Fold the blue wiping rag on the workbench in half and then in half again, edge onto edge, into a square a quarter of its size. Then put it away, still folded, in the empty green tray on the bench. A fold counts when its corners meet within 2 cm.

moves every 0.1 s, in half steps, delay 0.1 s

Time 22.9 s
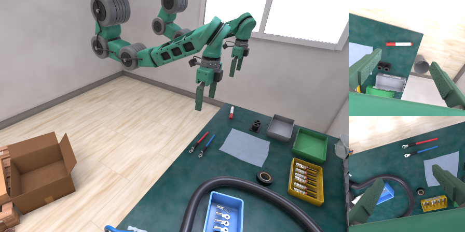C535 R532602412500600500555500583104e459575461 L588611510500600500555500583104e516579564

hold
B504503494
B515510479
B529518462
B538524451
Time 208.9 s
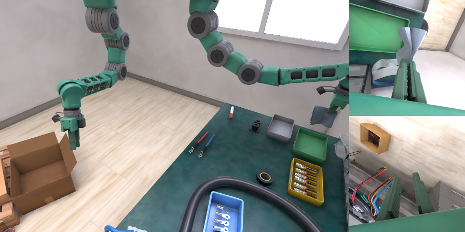C535 R399658401501591458497542591025e421616518 L682629438519595527555467577003e592592469

L502500500500498500500
hold
L500500500
hold
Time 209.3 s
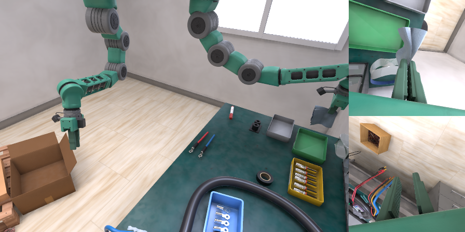C535 R399658401501591458497542591025e421616518 L683629438519594527554467577003e592592469

hold
R500508500e500508500 L500508500e498502500
R500522500e500522500 L500522500e498516500
R500542500e500532502 L500542500e498532502
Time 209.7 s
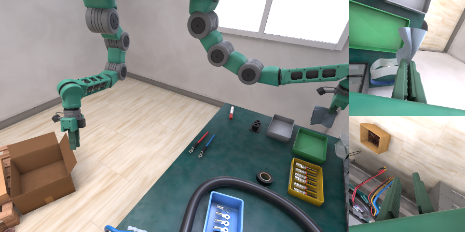C535 R400659401502591458497542591025e421617518 L683630438519595527554467577003e592592469

R500548500e500538502 L500550502e498542502
R500544500e500538502 L500544500e500540500
R500536500e500538500 L500536500e500538500
R500534500e500536500 L500532500e500536500
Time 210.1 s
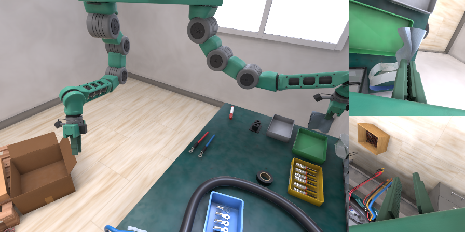C535 R399668401501591458497542591025e421625518 L683639438519594527554467577003e592600469

R500532500e500536500 L500532500e500536500
R500522500e500532498 L500522500e502530500
hold
hold
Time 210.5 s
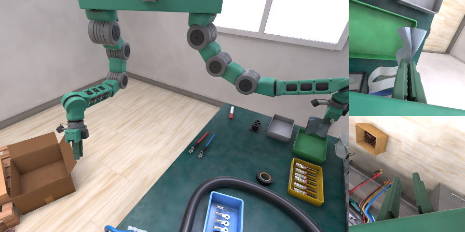C535 R399673401501591458497542591025e421631518 L683644438519595527554467577003e592606469

hold
hold
hold
hold
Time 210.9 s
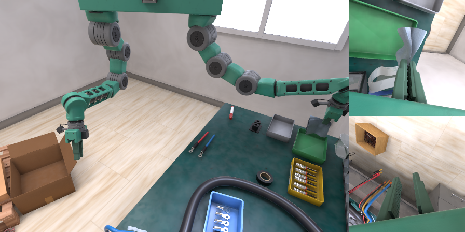C535 R400673401501591458497542591025e421630518 L683644438519595527554467577003e592606469

R500500500
hold
L500508502506500497500
L501518506513500493500
L496526504519500488500
L494528497520500484500
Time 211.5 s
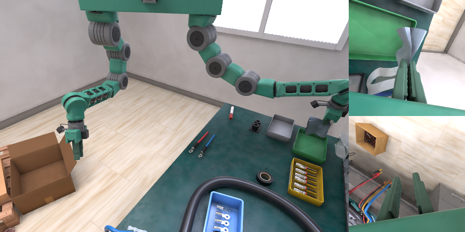C535 R400673401501591458497542591025e421630518 L683646438522592532553462575003e590608468

L490528485518500484500
L485528475519500486500
L481526472517500488500
L476528468515500490500
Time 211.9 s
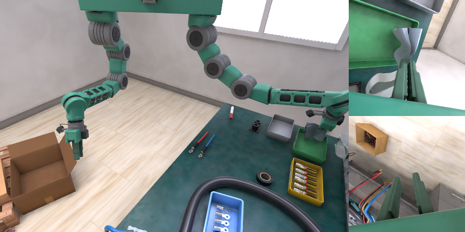C535 R399673401501591458497542591025e421630518 L680652435531585543549447569003e586610464

L474534465511500493500
L476536462509500493500
L478536464509500493500
L478540466507500493500
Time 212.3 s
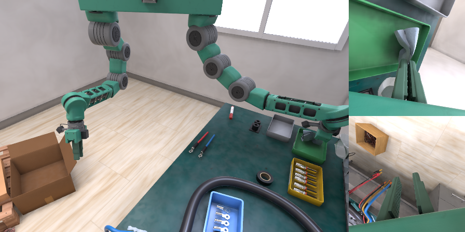C535 R399673401501591458497542591025e421630518 L676658428535579550546439565003e583610460

L478540468508500495500
L481540474
L483534476504500498500
L488528481504500496500
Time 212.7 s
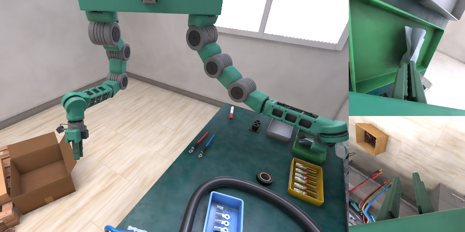C535 R399673401501591458497542591025e421630518 L672666422537576554544435562003e582609456

L488522485
L491516489
L495508492
hold
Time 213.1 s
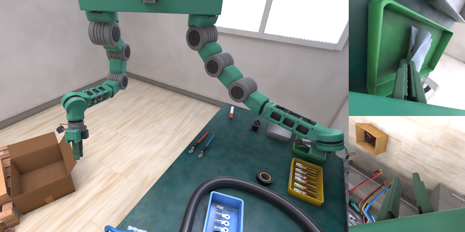C535 R399673401501591458497542591025e421630518 L670670420539574555543433561003e582607453

hold
hold
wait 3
L498498500500500500510
hold
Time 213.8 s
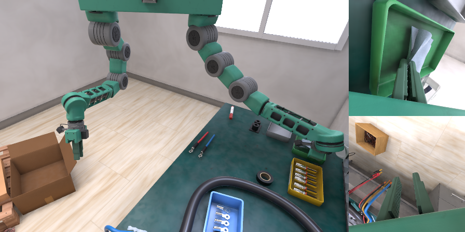C535 R400673401502591458497542591025e421630518 L669670419539574555543433561003e582607453

hold
hold
hold
hold
